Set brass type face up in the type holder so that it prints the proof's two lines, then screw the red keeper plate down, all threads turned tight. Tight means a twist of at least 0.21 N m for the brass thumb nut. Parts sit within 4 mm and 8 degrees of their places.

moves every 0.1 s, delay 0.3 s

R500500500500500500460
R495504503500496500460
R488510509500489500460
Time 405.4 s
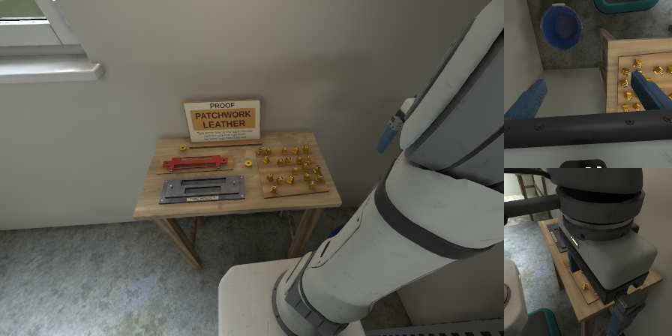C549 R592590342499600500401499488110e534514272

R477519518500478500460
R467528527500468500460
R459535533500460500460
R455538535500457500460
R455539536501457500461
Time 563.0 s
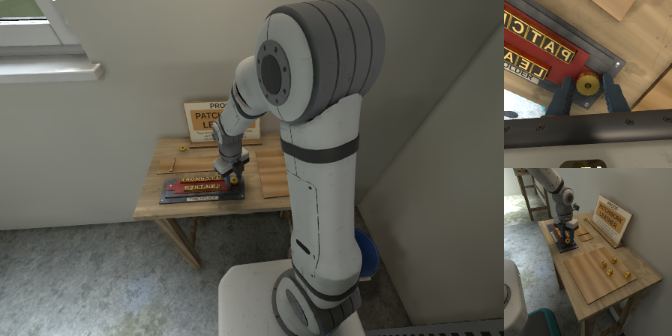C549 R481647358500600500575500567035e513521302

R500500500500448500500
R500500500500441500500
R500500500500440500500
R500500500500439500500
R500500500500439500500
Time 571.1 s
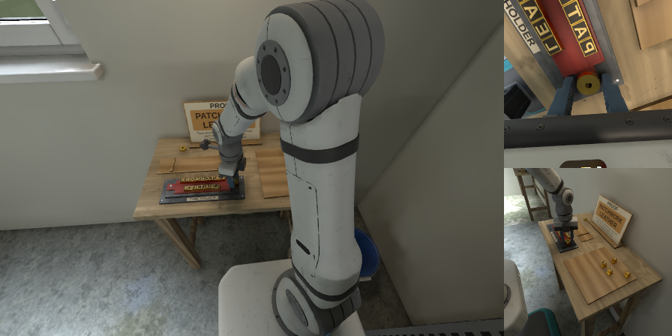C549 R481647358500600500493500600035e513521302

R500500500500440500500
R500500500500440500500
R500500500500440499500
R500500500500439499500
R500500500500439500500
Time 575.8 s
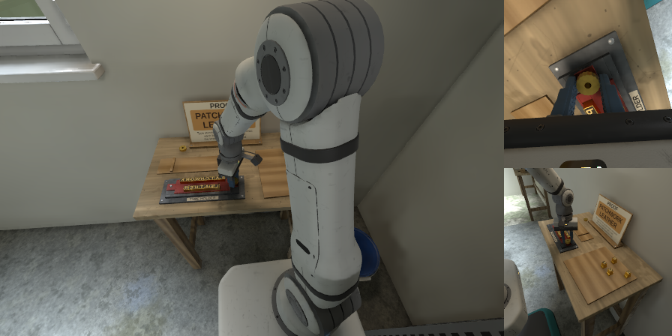C549 R481647358500600500441500419029e512521302

R500499499499561501500
R500499499500561501500
R500499499500561501500
R500499499500561501500
R500499499499560501500
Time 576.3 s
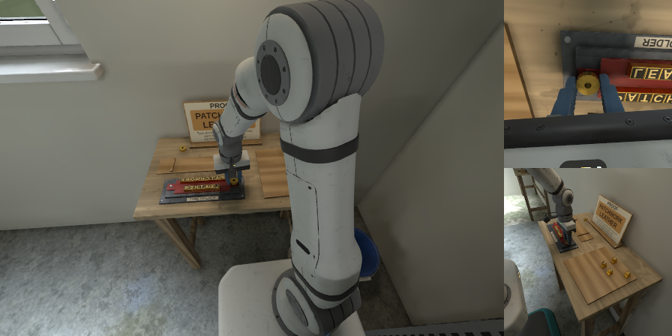C549 R481647358500600500400500499029e513521302

R500499499499560501500
R500499500500561501500
R500499500500561500500
R500499500500561500500
R500499500500560501500
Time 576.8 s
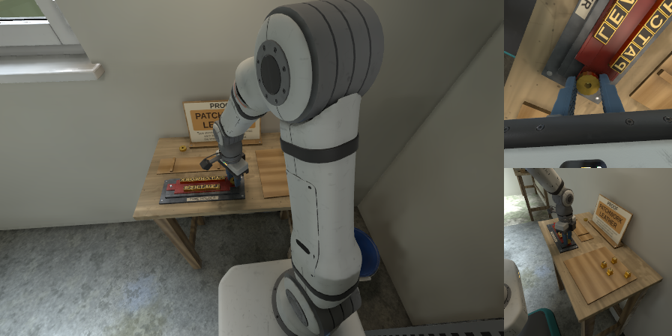C549 R482647358500600500458500591029e513521302

R500499500500560501500
R500499500500561501500
R500499500500549500500
R500499500500526500500
hold
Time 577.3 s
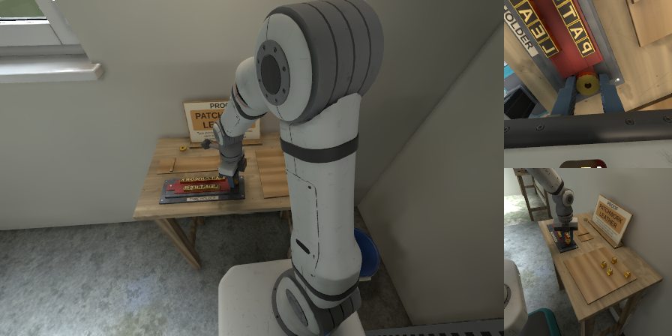C549 R482647358500600500557500582029e513521302

hold
R500499500500500500510
R500499500500500500506
hold
hold
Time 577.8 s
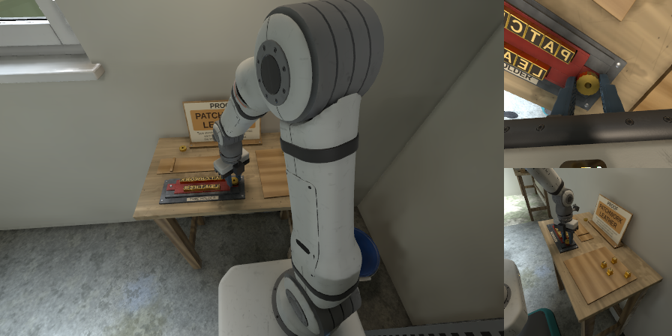C549 R481647358500600500574500567029e513521302

R500500500500496500500
R500500500500477500500
R500500500500456500500
R500500500500443499500
R500500499500440499500
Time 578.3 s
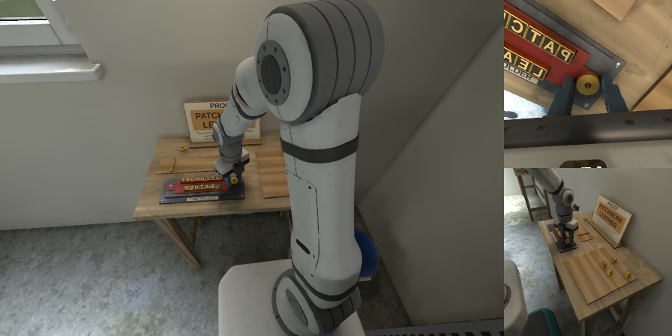C549 R481647358500600500572500570035e513521302

R500500499500439500500
R500500500500439500500
R500500500500439500500
R500500500500439500500
R500500500500440500500
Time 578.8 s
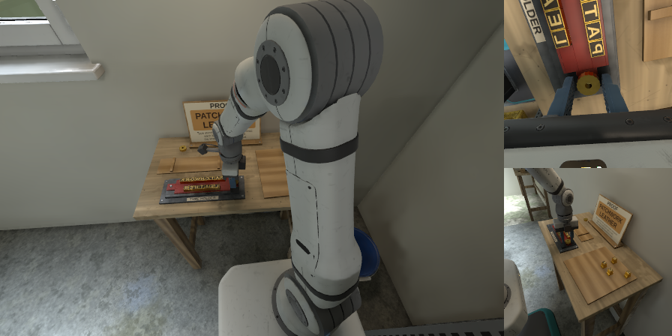C549 R481647358500600500482500598035e513521302

R501500500500440499500
R500500500500440499500
R500500500500439500500
R500500500500439500500
R500500500500439500500
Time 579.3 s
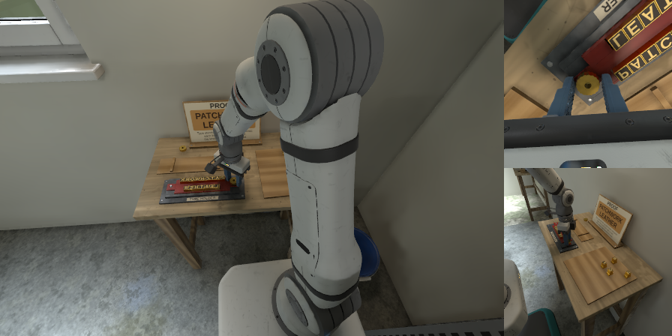C549 R482647358500600500406500534035e512521302

R500500500500440499500
R500500500500440500500
R500500500500439500500
R500499500501439500500
R500499500501440500500
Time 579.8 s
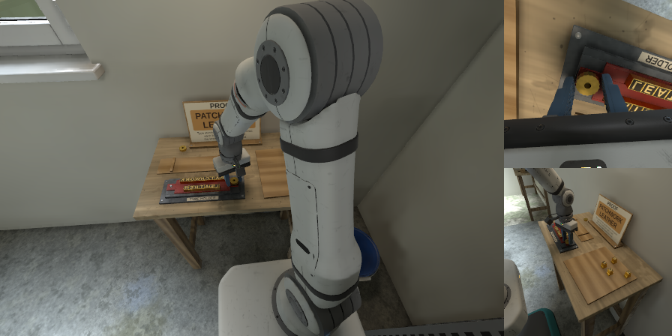C549 R481648358500600500430500429035e512521302

R500500499500440499500
R500500500500440499500
R500500500500439499500
R500499500500439500500
R500500500500439500500
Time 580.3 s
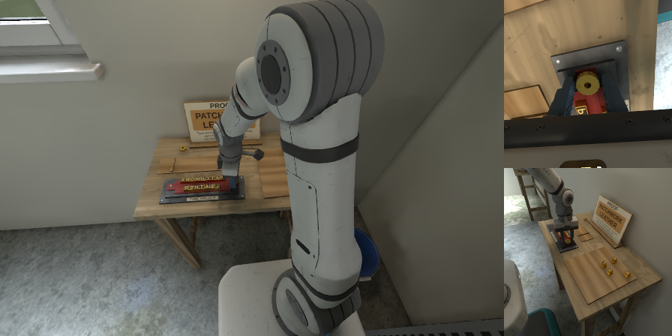C549 R481648358500600500526500403035e512521302

R500500500500440500500
R501500500500440500500
R500500500500440500500
R500500500500443500500
R500500500501462500500
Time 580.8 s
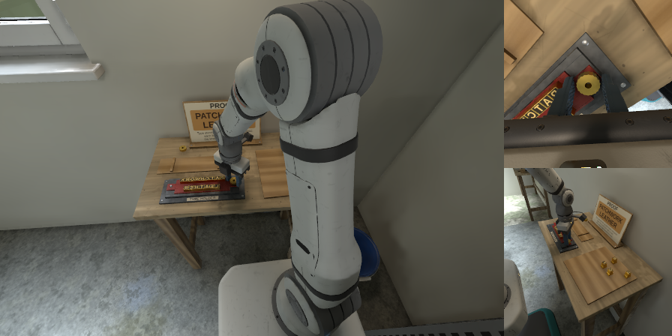C549 R481647358500600500596500474035e512521302

hold
R500499500500497500500
hold
R500500500
hold
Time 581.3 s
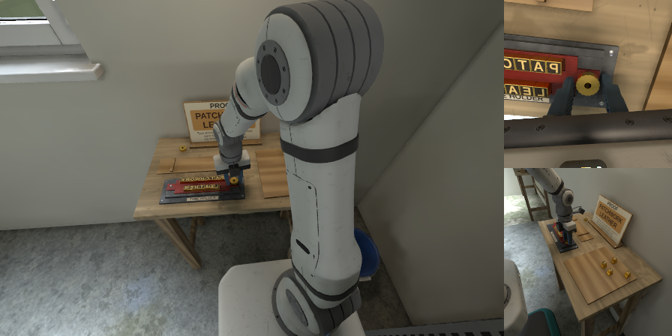C549 R481647358500600500596500528035e513521302

hold
hold
hold
R500501500
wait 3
R500499500500500500465
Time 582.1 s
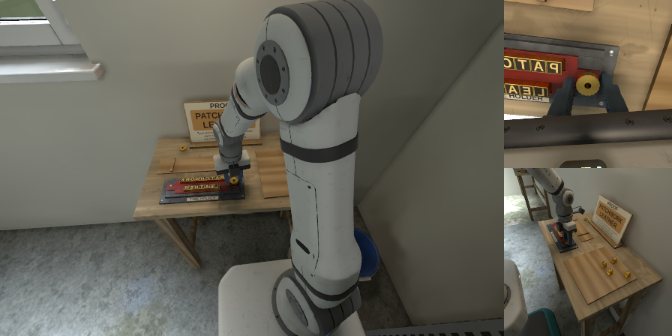C549 R481648358500600500596500528035e512521302

hold
hold
hold
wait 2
R500500500500504500500
R500500500500523500500
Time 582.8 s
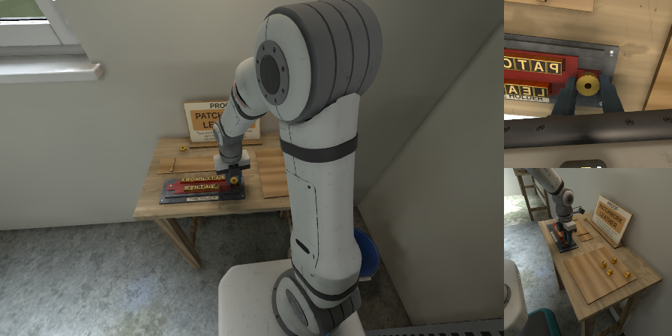C549 R481648358500600500596500528028e512521302

R500500500500544500500
R500500500500556500500
R500500500500559500500
R500500500500560501500
R500500500500560501500
R500500500500560500500
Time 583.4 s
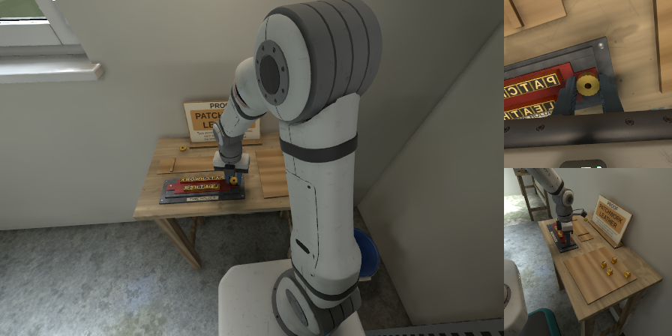C549 R481648358500600500592500460028e512521302

R500500500500559500500
R500500500500559500500
R500500500500559501500
R500500500500560501500
R500500500500560501500
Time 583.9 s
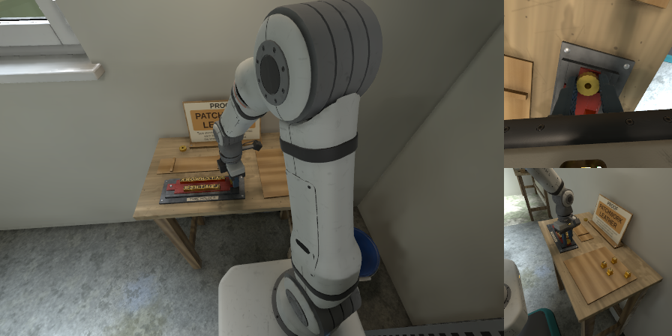C549 R481648358500600500523500403027e512521302

R500500500500560500500
R500499500500559501500
R500499500500559501500
R500499500500560501500
R500499500500560501500
